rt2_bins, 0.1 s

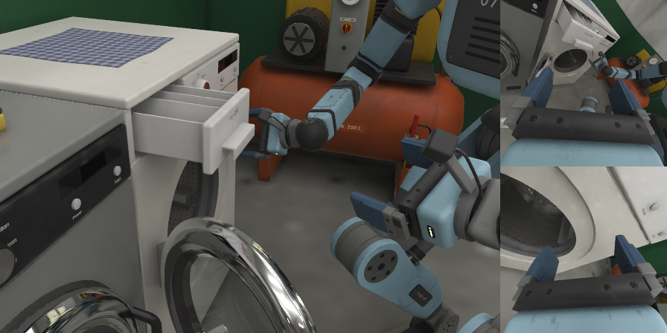R 379 -472 654, 54 -81 -23, -34 -45 82, 94. L 489 100 846, 17 -98 -14, -88 -21 43, 94. Camera 872 441 1112, -43 -77 -47, -88 46 4

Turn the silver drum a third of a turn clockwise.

0 128 128 121 128 128 128 0 128 128 121 128 128 128 0
